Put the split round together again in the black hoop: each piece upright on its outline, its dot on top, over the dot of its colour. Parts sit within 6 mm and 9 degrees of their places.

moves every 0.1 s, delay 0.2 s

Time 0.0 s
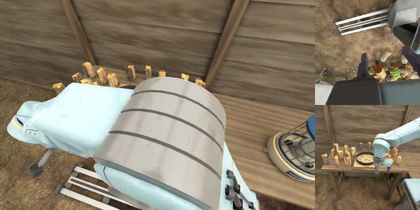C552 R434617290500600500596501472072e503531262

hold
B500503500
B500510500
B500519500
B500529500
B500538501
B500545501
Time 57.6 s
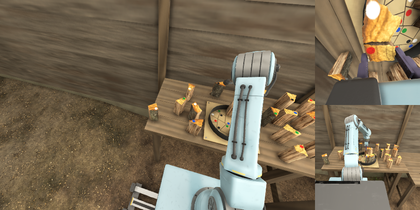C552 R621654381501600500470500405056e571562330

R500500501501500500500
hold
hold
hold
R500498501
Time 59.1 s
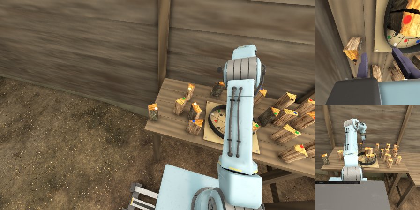C552 R615643403508600499492500400052e570570335

R492505530501493497500
R495505520501496499500
R498504511
R499503505
hold
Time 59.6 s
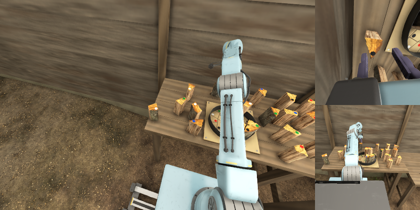C552 R611645420513599501508500400052e575594343

hold
hold
hold
R500506500
R500513501
R500520501
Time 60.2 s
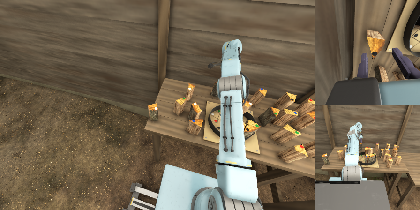C552 R611646421513599501508500400052e575595344

R501522500501500499500
R500518498
R499511498500500500500
R500506498
R501503498
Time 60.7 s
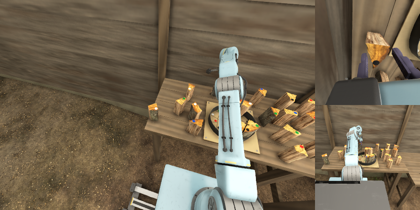C552 R611655420514599502508501400052e573596344

hold
hold
R500500500500500500460
R500500499500500500460
R500500500500500500460
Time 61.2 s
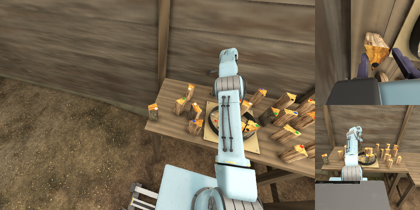C552 R611657420514599502508501400051e573595344

R500500500500500500460
R500500500500500500490
R500500500500500500490
R500500500500500500490
hold
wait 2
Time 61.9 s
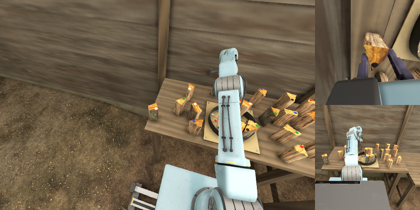C552 R611657420514599502508501400042e573595344

hold
R500492500
R500481500
R501464497
R503452494500498500500
R506448486500488500500
R511451478500477500500
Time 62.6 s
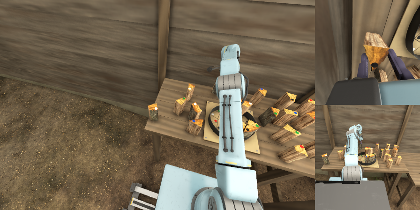C552 R611648419514599502509501400042e573591343

R512461472500467500500
R513472469499459500500
R513481467499456500500
R514486467500455500500
R514490466500454500500e515468470
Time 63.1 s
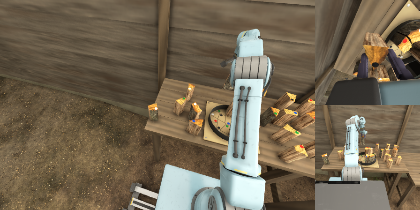C552 R616626407511599508554501416042e573565331

R513493466500455500500
R514496465500454500500
R515497464500455500500
R514499465500455500500
R514500464500455500500
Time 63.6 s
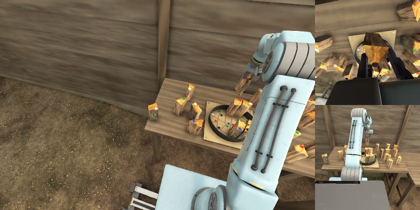C552 R625621386500599514600500496042e585546311

R516500462500457500500
R517500459500458499500
R516500461500469500500
R514500466500480500500
R511501476500490500500
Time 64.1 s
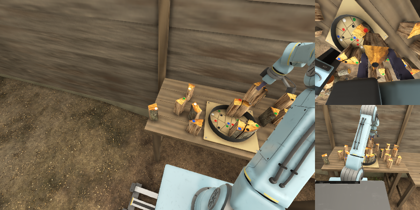C552 R633621365492599510572499569042e596540296

R506500485
R503500493500499500500
hold
hold
hold
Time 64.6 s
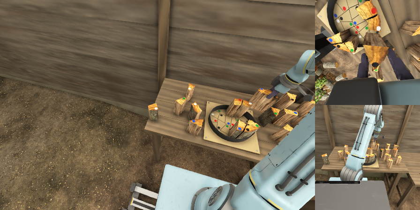C552 R637621355490599508562500578042e597538291

hold
R500502500500503500500
R500506500500506500500
R500513500
R500518500
R500523500
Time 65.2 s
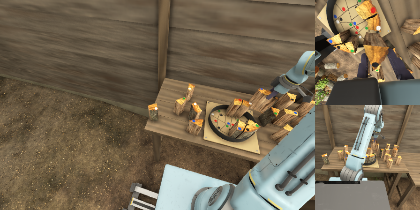C552 R637623355491599509566500575042e598538292

R499526500
R500528500
R500531500
R500530500
R500528500
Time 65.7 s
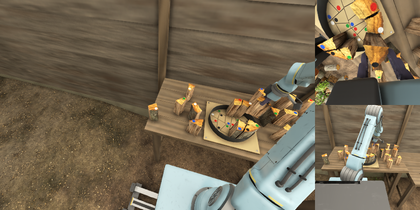C552 R637638355490599509566500575042e602543296

R502524503
R503520506
R502514506
R501509504
R501506502
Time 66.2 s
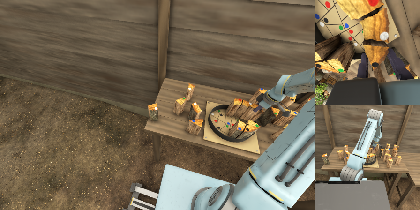C552 R638651357490599508566500575042e606550301

hold
R500501500
R500500500
hold
hold
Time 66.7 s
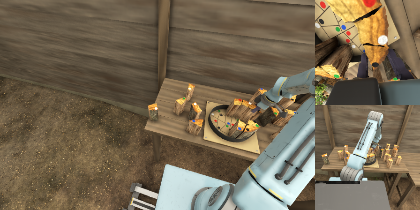C552 R638654358490599509566500575042e607551302

R500500500500500500510
R500500500500500500506
hold
hold
hold
hold
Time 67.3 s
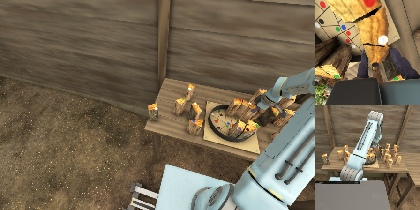C552 R638654358490599509566500575048e607551302

R499499499
R499495499
R499484499
R495475500
R476477502500502500500
R455485504499504500500
R444492505499507499500
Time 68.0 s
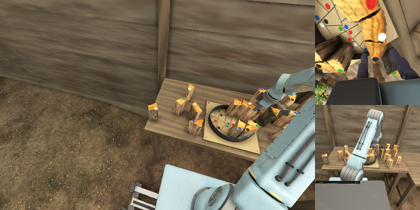C552 R636646358491599509566500575048e602546299

R442496504498509498500e459483506
R441499504497511498500e456486508
R443500504497513498500
R443500504497513498500
R443500504497512497500
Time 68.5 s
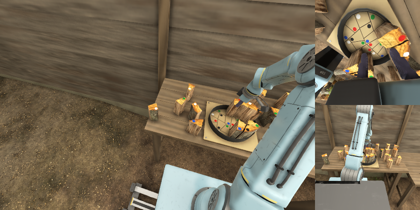C552 R608643360494600507576500565048e585538302

R442501504497512498500
R444501504497513498500
R445502504497511498500
R447503503498509499500
R455504503499506500500
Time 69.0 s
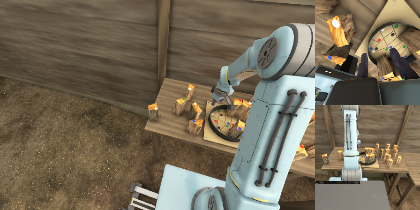C552 R573643363500600503591499542048e559535306

R464504503499503500500
R477505502
R487504501
R495503500
hold
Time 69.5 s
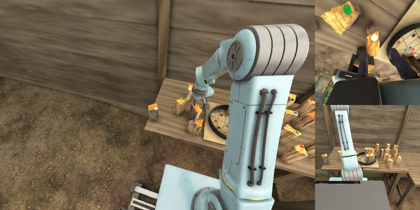C552 R554645364501600501594499535048e550536307

R500500500
hold
hold
hold
R500506501500502500500
R500513501500503500500
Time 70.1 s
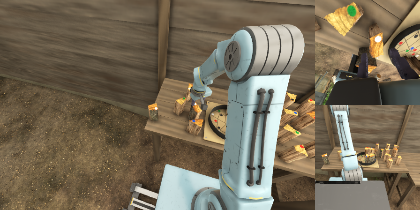C552 R553646365500600501594500535048e550537308

R500519500500502500500
R500520500
R500517500
R501512501
R502506501
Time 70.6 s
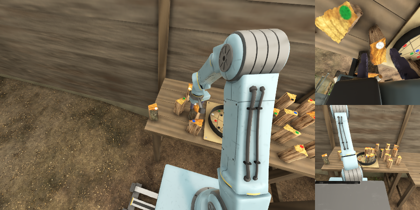C552 R553655365500600501595500533048e549541313

R503502501
hold
hold
R500500500500500500460
R500500500500500500460
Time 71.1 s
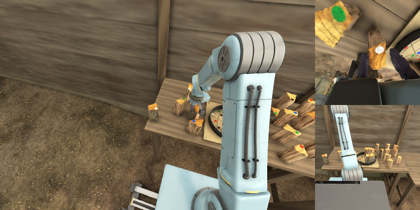C552 R554657365500600501595500533048e550542314

R500500500500500500460
R500500500500500500461
hold
hold
R500493500
R500484500
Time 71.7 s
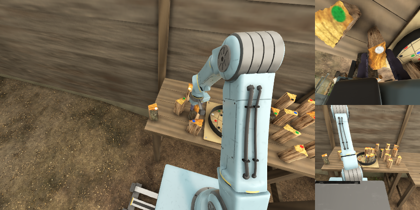C552 R554657365500600501595500533039e550542314

R502470499
R505459496500499500500
R512454490500494500500
R520454485500489500500
R528459479500484500500
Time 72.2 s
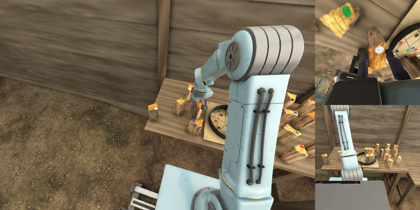C552 R555642364500600501594500534039e552533303

R535466473500481500500
R539475470500480500500
R540483469500480500500
R540490469500482499500
R539493470500484499500
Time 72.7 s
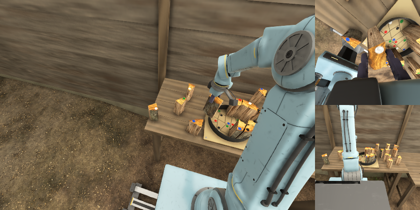C552 R571624352500600501580499560039e559525287

R534496474500489500500
R526498480500494500500
R517500487499497500500
R510500492
R505500497
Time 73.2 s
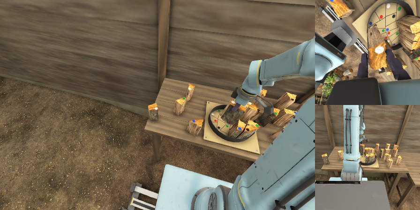C552 R590621336500600501563499578039e565521276

hold
R500499500
hold
R500499500
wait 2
R500502500501499499500
R501505500
R500512500
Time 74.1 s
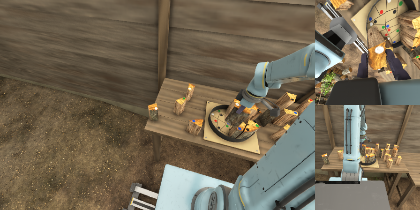C552 R592621334500600500562500578039e565521275

R500518500
R500523500e503505517
R500525500e503506519
R500529500
R501530500
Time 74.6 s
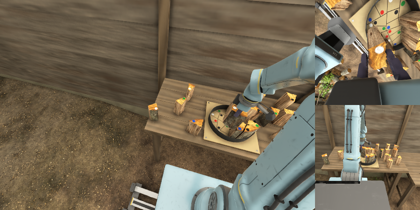C552 R593629334501600501562499579039e567523280

R500530499
R500527499
R500524497
R501521496
R501515496
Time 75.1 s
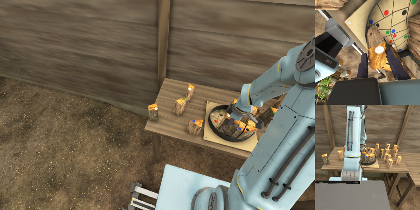C552 R593647334501600501562499579039e572530294

R500510497
R500505498
R500502500
hold
R500500500
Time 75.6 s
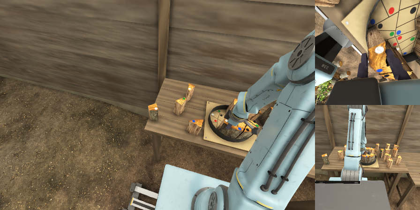C552 R593654333501600501562499579039e574532297

hold
hold
R500500500500500500510
R500500500500500500506
hold
hold
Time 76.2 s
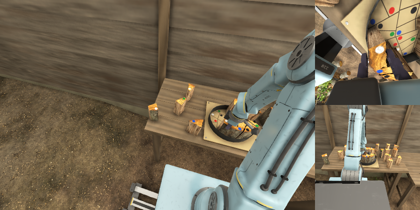C552 R593654333501600501562499579048e574532297

hold
hold
hold
hold
hold
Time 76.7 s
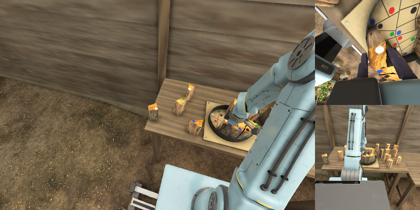C552 R593654333501600501562499579045e574532297

hold
R499498500
R499495499
R497484499
R492474502500501500508
R472477508500502500500
R452486514500504500512
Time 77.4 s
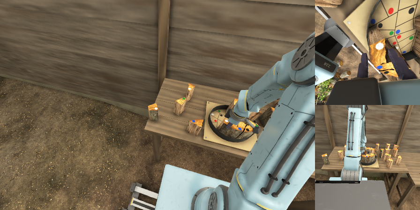C552 R591648333501600501562499578047e571529292

R441494517499507500500
R442497517499510500500
R441499517500512500500
R440500517500514500500
R440500518500515501500
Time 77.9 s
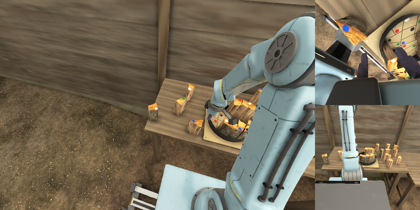C552 R565643341501600500572499570059e558527292

R440500518500515501500
R440501518500514500500e463510508
R440501517500514500500e461511508
R441501517500514500500e464512507
R441501517501514501500
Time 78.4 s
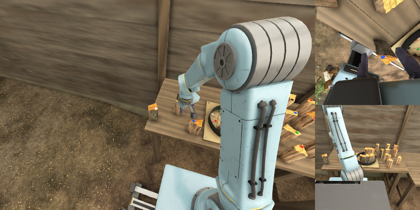C552 R528643352501600500589499545059e535532298

R441503517501512501500
R444503517500510500500
R453504514500506500500
R461504511500503500500
R475504507
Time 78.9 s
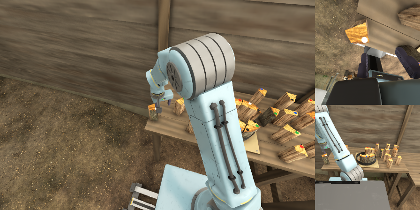C552 R497645361500600501596499526059e517541302

R485505504
R495503502
hold
R500500500
hold
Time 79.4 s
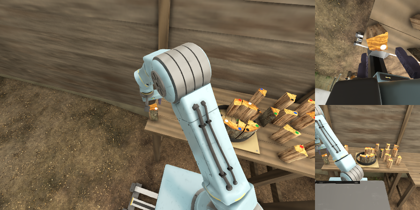C552 R490646364501600501597499525059e513545304

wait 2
R500506499500498501500
R500513499500497501500
R501519500500498500500
R501521500
R501517500
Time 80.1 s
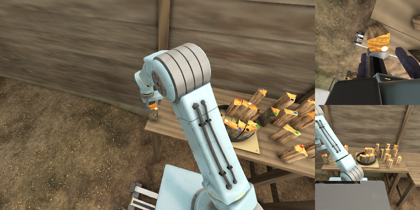C552 R489649363499600501596500528059e513546305

R501511500
R502506500
R502503501
hold
hold
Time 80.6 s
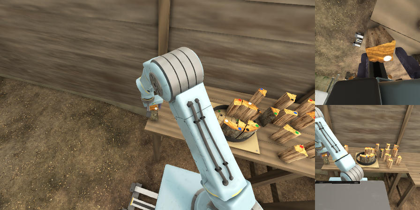C552 R490657363500600500596500528059e511549309

R500500500500499500460
R500500500500499500460
R500499500500500500460
R500499500500500500460
R500500500500500500490
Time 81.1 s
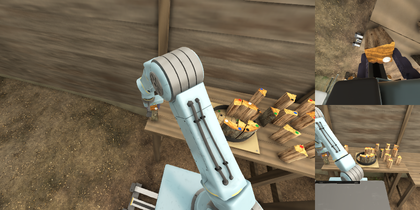C552 R490657364500600500596500529050e511549309

R501500500500500500490
R501499500500500500490
hold
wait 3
R500492500
R500483500
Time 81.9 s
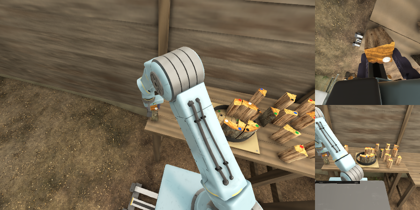C552 R491657364500600500596500529050e512549309

R502468501
R507456501500501500500
R519452502500505500500
R531455504500510500500
R542461507500520500500e519482484
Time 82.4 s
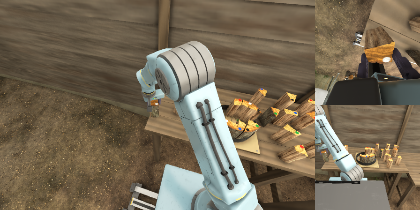C552 R493641364499600501596500527050e518540302

R548471507500529500500
R549480507500535500500
R551484507500541500500
R551488507500543499500
R550492507500543499500
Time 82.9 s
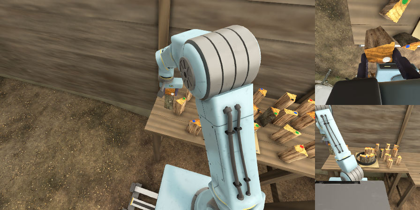C552 R518624367499600501597501477050e527533296

R550495507500542500500
R551497507500543500500
R552498507500543500500
R550499507500542500500e503508514
R551499507500543500500
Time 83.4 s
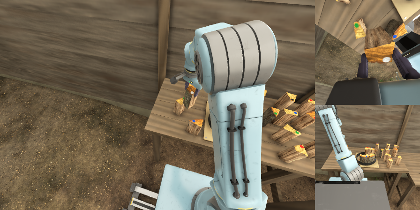C552 R546621370500600501549501413050e532534299

R551500508500543499500
R553501507500542500500
R554501508500541500500
R554501508500535500500
R552501507500527500500
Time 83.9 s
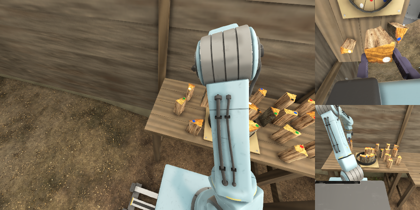C552 R574621374500600501470501405050e536540310

R545500505500517500500
R536500504500508499500
R524500503500503499500
R514500502500501500500
R506500501
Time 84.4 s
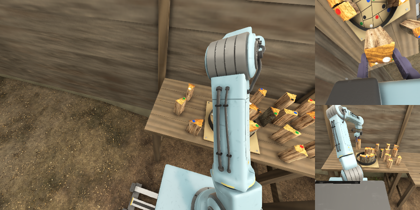C552 R599621377501600501437501422050e546547319

hold
hold
hold
hold
R499502500
R498505499
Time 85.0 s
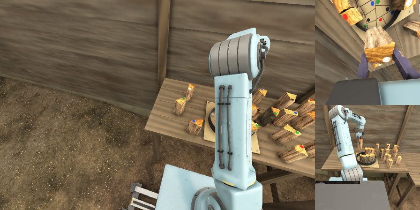C552 R601622377501600501437501422050e547547320

R499512500
R500518500
R500523500
R500525499
R500529500
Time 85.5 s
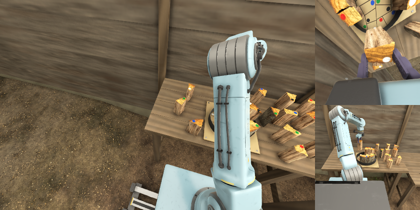C552 R601627377501600501437501422050e547549321

R500530500
R500530500
R500528500
R499525500
R499520501e499512509
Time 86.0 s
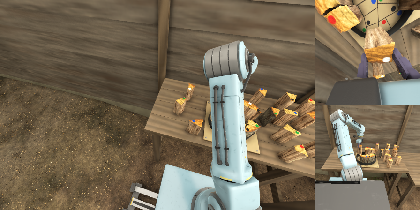C552 R601643377501600501437501422050e548555327

R499514501e498509507
R499510501
R499506500
hold
R500500500
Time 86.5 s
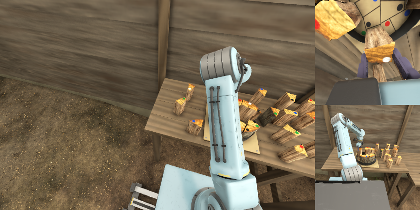C552 R601654378501600501437501422050e547561331

hold
hold
R500500500500500500510
R500500500500500500506
hold
hold
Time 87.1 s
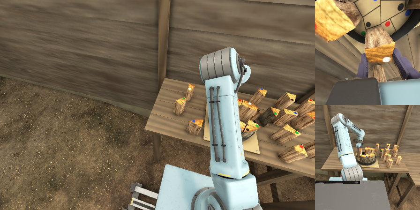C552 R601654378501600501437501422058e548562331

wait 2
R500499500
R501495501
R501485501
R497477501500499500492
R479477503500493500500
